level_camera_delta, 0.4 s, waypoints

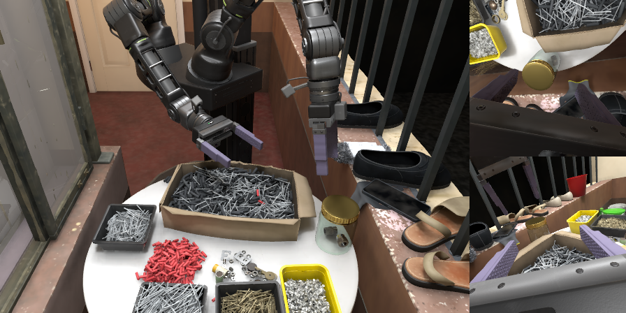R 25 528 798, 69 12 -71, -72 0 -70, 110. L 220 485 702, 14 96 -26, 43 18 89, 102. Camera 1397, 0 56 83, 100 -1 0

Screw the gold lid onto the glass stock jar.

done
